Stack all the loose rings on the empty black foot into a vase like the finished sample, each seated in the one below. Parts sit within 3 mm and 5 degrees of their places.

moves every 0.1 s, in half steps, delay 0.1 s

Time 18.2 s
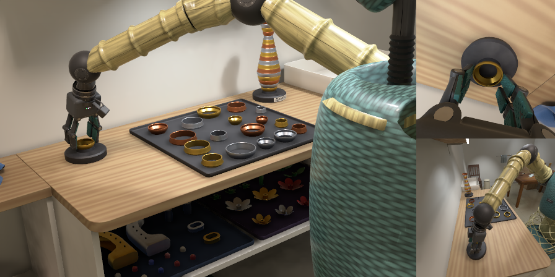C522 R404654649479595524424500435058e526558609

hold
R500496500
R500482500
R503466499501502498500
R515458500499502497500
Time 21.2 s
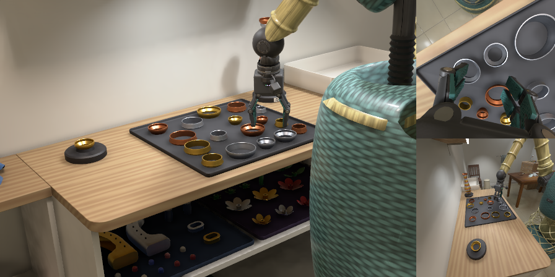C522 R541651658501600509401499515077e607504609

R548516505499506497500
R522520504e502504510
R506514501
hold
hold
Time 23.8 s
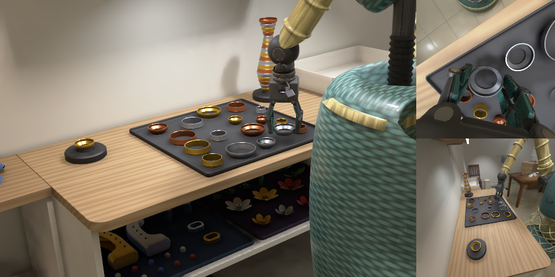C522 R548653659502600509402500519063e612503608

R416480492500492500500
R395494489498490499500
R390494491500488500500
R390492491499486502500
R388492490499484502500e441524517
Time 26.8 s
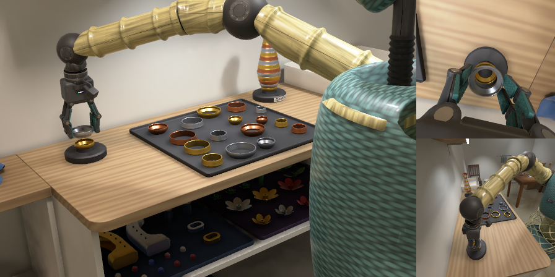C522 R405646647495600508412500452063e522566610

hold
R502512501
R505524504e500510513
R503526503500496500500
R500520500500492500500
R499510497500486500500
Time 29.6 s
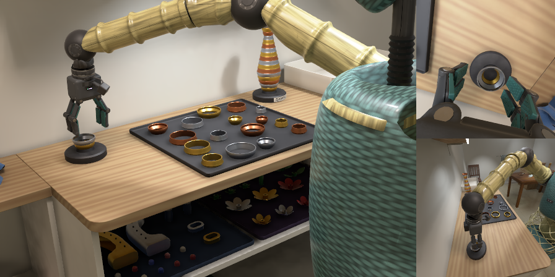C522 R414644649494600507423500436081e530557615

R602496523e582428538
R603500521498502499503e580436532
R604502524e580440528
R605502524499502497500e579446525
R605504524499504497500e578452523
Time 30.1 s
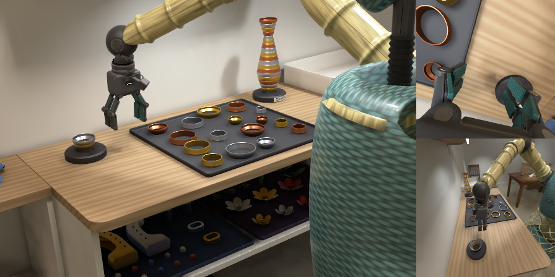C522 R439644654494600507422500437084e548542622

R605506524e577458520
R605508526501504498500e577460520
R604508524500504500503
R602508523
R602508523499502497500
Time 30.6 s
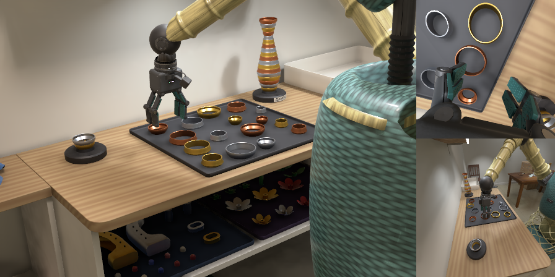C522 R470647661493600507420499440087e574528628

R602510523499504497500
R604510524e576478513
R602508523501502498500e577482514
R603508525501502498500
R602508523499504497500
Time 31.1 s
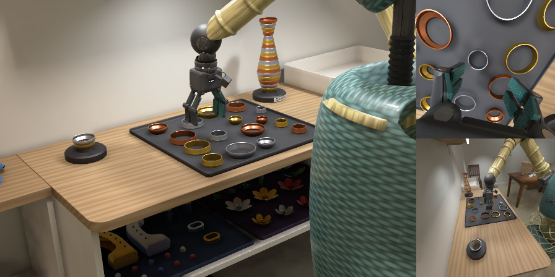C522 R495649667494600508419500442087e590523631

R602508523
R604508524e578488507
R596510522500502500500e574492508
R579512519e559496505
R554516512e535500505
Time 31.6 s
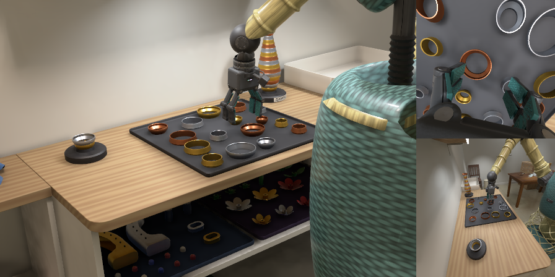C522 R524652673494600507417499444087e614519633

R528518506e511502505
R510516502e497504503
R502508501e496502500
Re498500499
hold
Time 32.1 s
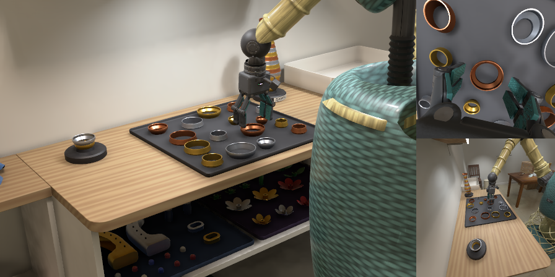C522 R528655674495600507417500444087e616520634

hold
R498500499
hold
R496498498
hold
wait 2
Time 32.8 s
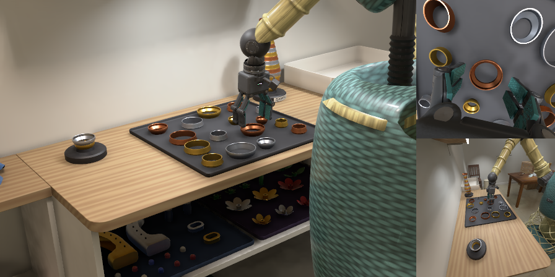C522 R527655674495600507417500444087e615520633

R501512498
R501524498
R498528499
R498526499
R501518498
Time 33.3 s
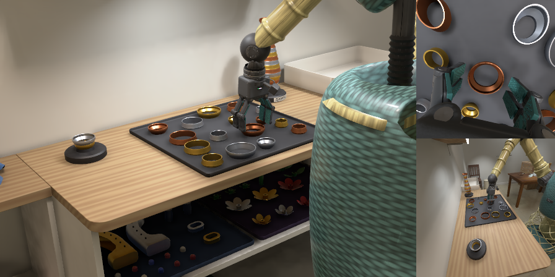C522 R527659674495600507417500444087e613521634

R500510500
hold
hold
R501500498500500500483
hold
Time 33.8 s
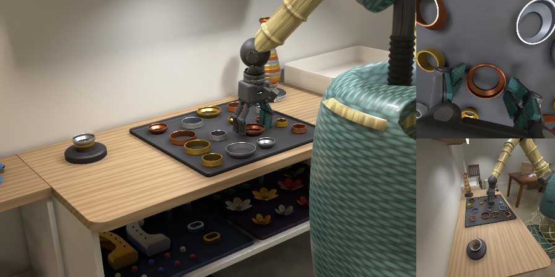C522 R527662674495600507417500444087e611522635

hold
hold
R498496499
R500482500e510496498
R498468499e519492493
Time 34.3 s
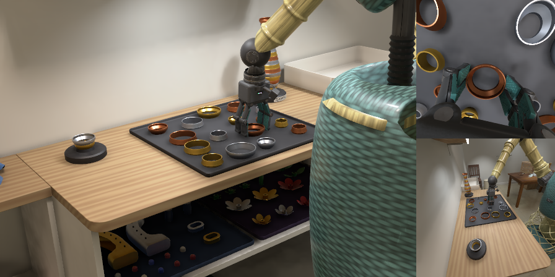C522 R527661674495600507417500444071e612521635

R495452497e521488488
R483446494e512486484
R454456490500502500500e482490487
R426478483e447500491
R404490478501502498500e426506492
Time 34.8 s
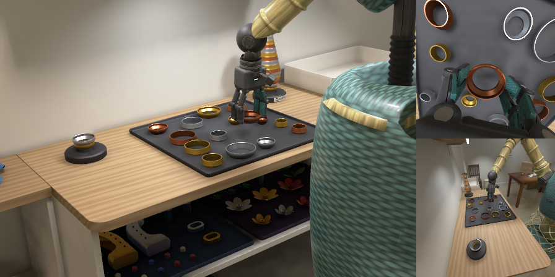C522 R521650673495600507417500444071e610519632

R399488475
R397486475500502500500
R396486476
R390488476499502502500e422518488
R393486475499504502500e424520489
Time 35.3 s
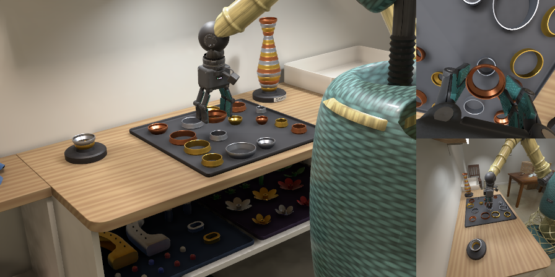C522 R493647667496600507416501446071e587522629

R395486474e423520484
R395486474502502501500e424524483
R395486476502502501500
R394486477501504503500
R395488476
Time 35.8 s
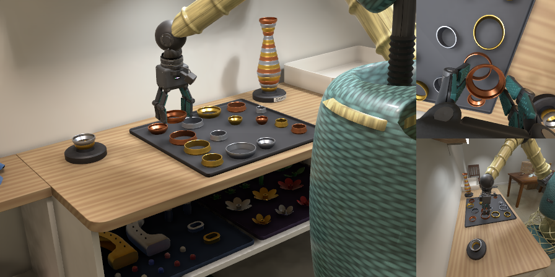C522 R467643661496600508415501448071e570528625

R397488475500502500500
R396490476500502500500e425544481
R395490476e425550481
R395494476501502503500e422554477
R393498475501504503500e420560474
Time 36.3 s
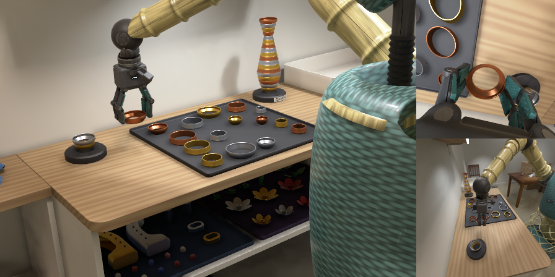C522 R436640654496600507413501450071e544542618

R395500476e419568471
R398502477e419576469
R412506481502502501500e429578472
R430510485e443568476
R458516491e466544484
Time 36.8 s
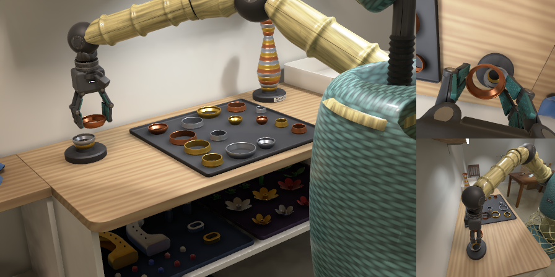C522 R411640648497600508412501452071e527559612

R482518496
R496512500
hold
hold
hold
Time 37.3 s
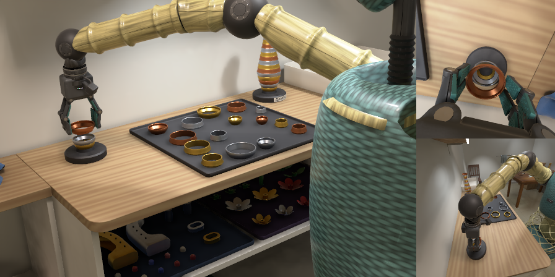C522 R405643647496600508412501452071e522566609

hold
hold
R502498501
R505498504
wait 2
R499500497
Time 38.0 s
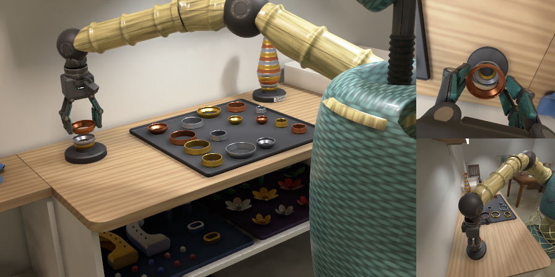C522 R406643647496600508412500452071e522565610

hold
R499506497
R499516497
R497524497500498500500
R498522499499494502500
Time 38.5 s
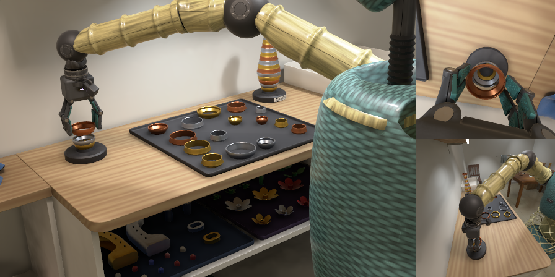C522 R406646647496600508412501452071e522566610

R500516500499490502500
R502508501500484500500
R501506498500480500500
R499506497500480500500
R500504500500484500500
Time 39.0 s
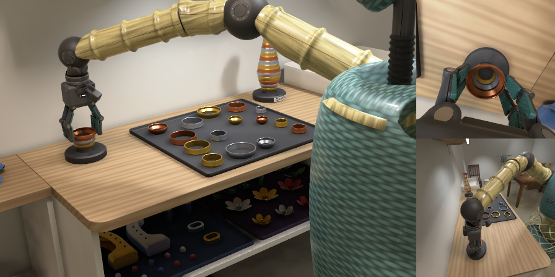C522 R405649647495600507418500442071e522567611

R500502500
R500502500500498500500
R500502500500498500500
hold
hold
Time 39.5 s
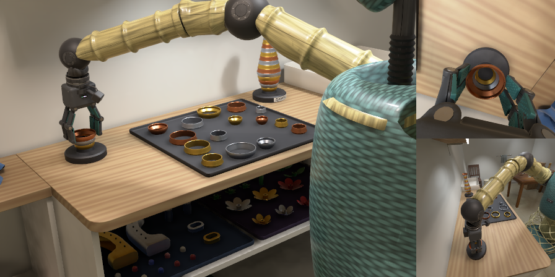C522 R405650647494600507423500436071e523567612

R500502500500500500514
hold
hold
hold
R501496498
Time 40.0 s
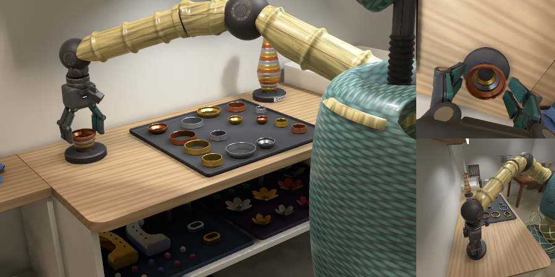C522 R405650647494600507423500436086e523567612

R501482498
R502468501
R509458509
R523460517
R545474536
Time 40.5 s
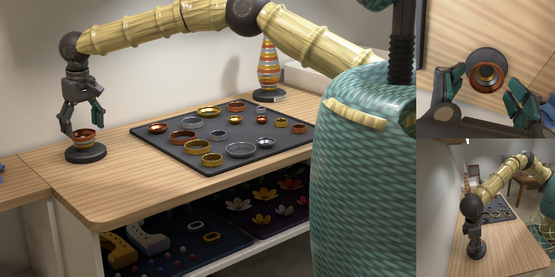C522 R407643648494600507423500436086e525562613

R565488554500502500504e554460540
R578498565e563460549
R583498569500502500500e564460547
R584500567500504500500e562464546
R582502566499504497503
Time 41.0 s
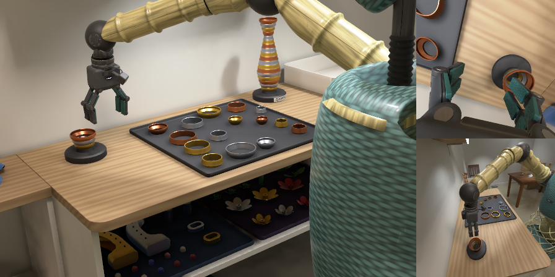C522 R425641663494600507422500437090e542551624

R584508570
R584510572500504500500
R584512570500504500500
R583514569e560490541
R582516566501504498500e561494544
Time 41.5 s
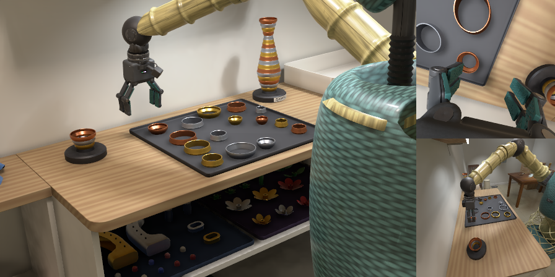C522 R448644682494600507420500439093e558546635

R582518566e558496538
R582514566500504500500
R580514566
R581514568500504500500
R581516568e555504534
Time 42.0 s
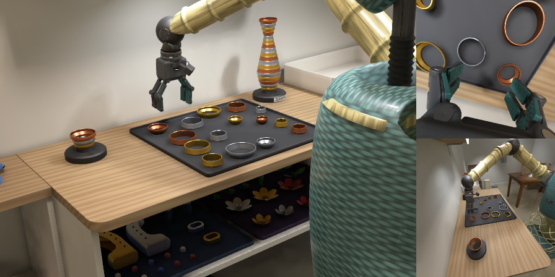C522 R468648698494600507419500442093e571545643

R582514566e557508535
R580514566501502498500e554508531
R570514559
R556516546500502500500
R532520526
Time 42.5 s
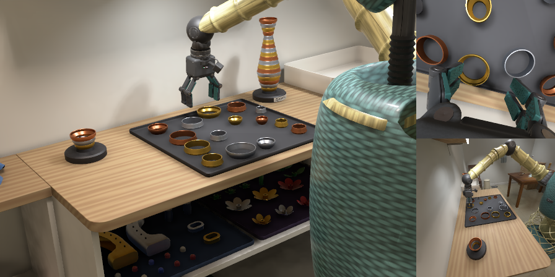C522 R490652716495600508418500443093e586547651

R513518510
R505512504
hold
hold
hold
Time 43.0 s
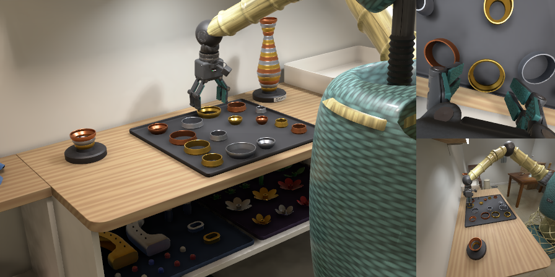C522 R494656720494600507417500444093e588548653

R497500497
hold
R497498497
R497498497
R497500497
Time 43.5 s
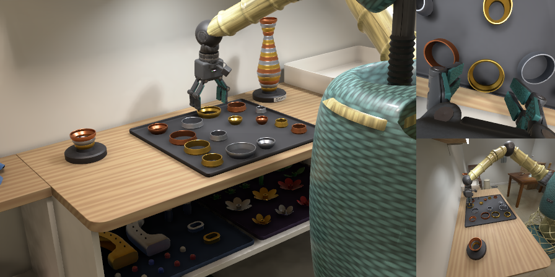C522 R494656719495600507417500444093e588548653

hold
hold
R500510500
R499520502
R499526502
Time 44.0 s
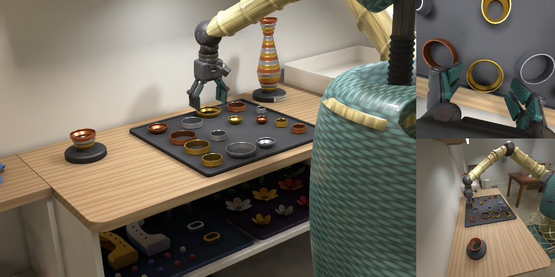C522 R494657719495600507417500444093e587549653

R500526500
R501518498
R501510498
hold
hold
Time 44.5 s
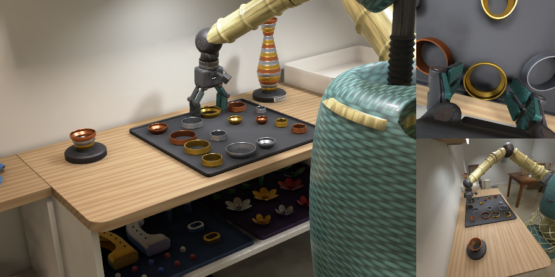C522 R494662719495600507417500444093e586551654

R498498499500500500483
hold
hold
R500500500
R500498500
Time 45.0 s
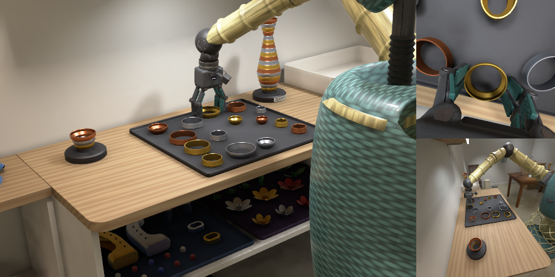C522 R494662719495600507417500444078e586551654

R500484500
R499466497e509488495
R494448493e509482491
R486444487e500480487
R461456469e479482479
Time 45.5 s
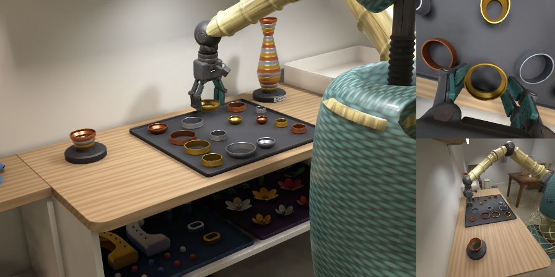C522 R493653718495600507417500444078e587547652

R438472449501502498500e459486474
R424482436
R421482433500502500500
R417480431500504500500
R417478431
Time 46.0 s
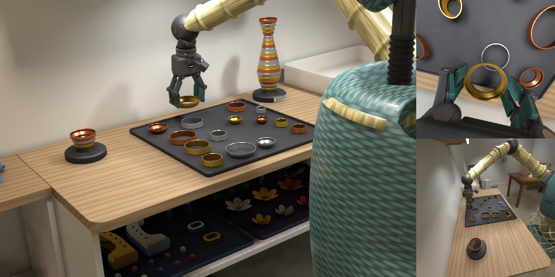C522 R473647702495600508416500446078e573544643

R414480429500502500500e443502465
R416480430499502502500
R416480430499502502500
R416476428500504500500
R416478428
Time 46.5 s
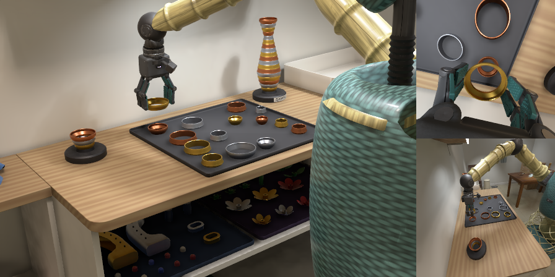C522 R452642685495600508415500448078e560544635

R417480431500502500500e442516462
R417484431499504502500
R416488430
R416490428500502500500
R416494430500502500500
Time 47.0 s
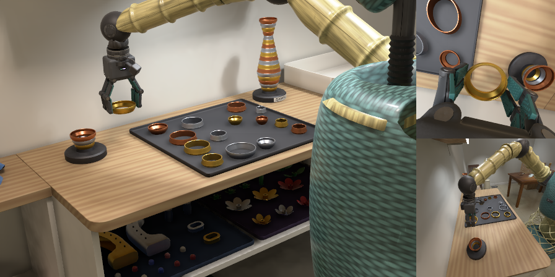C522 R429637666496600508413500450078e543549623

R416500430500502500500
R420502434e440548459
R429504439501502503500
R443508452
R465516471
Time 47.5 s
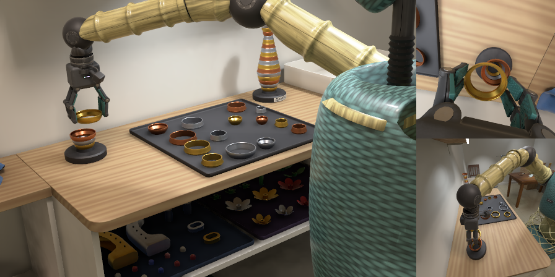C522 R408637649496600508412500452078e526560611

R484520488500500500500
R496514498
hold
hold
R501498498
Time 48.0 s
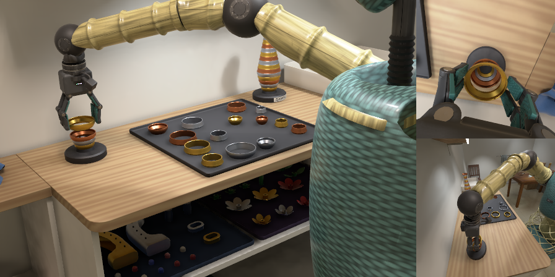C522 R405640646496600508412500452078e522565608

R500502500
R500510500
R504520502
R504524502500498500500
R502518501500494500500
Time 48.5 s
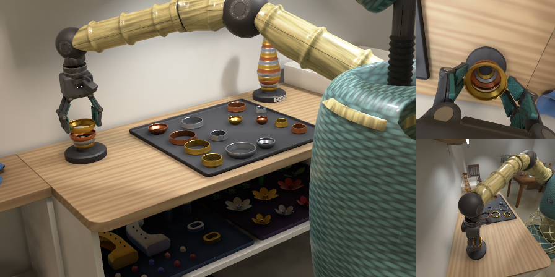C522 R405644647496600508413500451078e522565609

R500512500500486500500
R500506500500480500500
R501506498500478500500
R501506498500480500500
R500504500500488500500
